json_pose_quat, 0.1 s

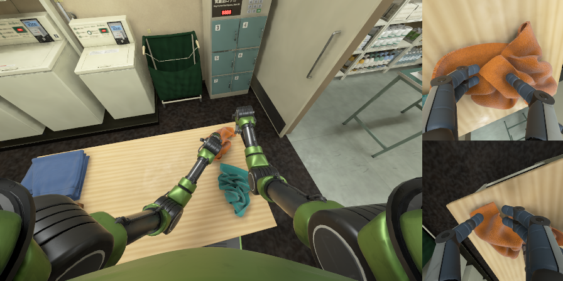R 702 -169 881, 0 0 -100, -100 5 0, 32, tips 0 -25 145, 12 24 147, -12 24 147. L 592 -25 839, 23 -4 -97, 96 -18 23, 46, tips 0 32 146, 12 -30 147, -12 -31 147. Base. Head 0 57. Camera 109 4 1671, 54 0 -84, 0 -100 0
{"right": {"position": [0.702, -0.169, 0.881], "rotation": [0.001, -0.691, 0.723, 0.001], "gripper": 0.032, "thumb": [0.000, -0.025, 0.145], "index": [0.012, 0.024, 0.147], "middle": [-0.012, 0.024, 0.147]}, "left": {"position": [0.592, -0.025, 0.839], "rotation": [0.089, 0.763, 0.635, 0.074], "gripper": 0.046, "thumb": [0.000, 0.032, 0.146], "index": [0.012, -0.030, 0.147], "middle": [-0.012, -0.031, 0.147]}, "base": [0.000, 0.000, 0.000], "head": [-0.002, 0.999]}

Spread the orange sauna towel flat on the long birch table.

{"right": {"thumb": [0.000, -0.025, 0.146], "middle": [-0.012, 0.024, 0.146]}, "left": {"position": [0.592, -0.025, 0.835], "gripper": 0.035, "thumb": [0.000, 0.027, 0.146], "index": [0.012, -0.024, 0.147], "middle": [-0.012, -0.026, 0.147]}}
